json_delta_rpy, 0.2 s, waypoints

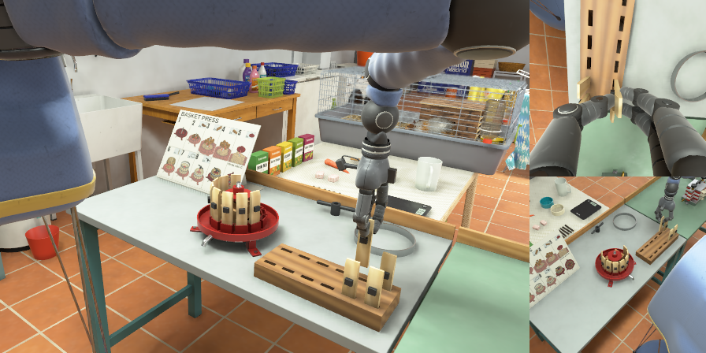R 705 -365 984, 5 2 -100, 93 36 5, 4, tips 0 -14 176, 15 12 178, -15 13 177. Base. Camera -22 -906 1415, 58 74 -34, 80 -60 4

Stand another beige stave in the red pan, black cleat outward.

{"arm": {"position": {"x": -0.1, "y": 36.6, "z": 25.5}, "rotation": {"roll": 0.0, "pitch": 0.7, "yaw": 15.0}, "grip": 0.00, "thumb": {"thumb_x": 0.0, "thumb_y": 26.0, "thumb_z": -13.6}, "index": {"index_x": 0.0, "index_y": -21.8, "index_z": -9.9}, "middle": {"middle_x": 0.0, "middle_y": -19.8, "middle_z": -9.8}}}
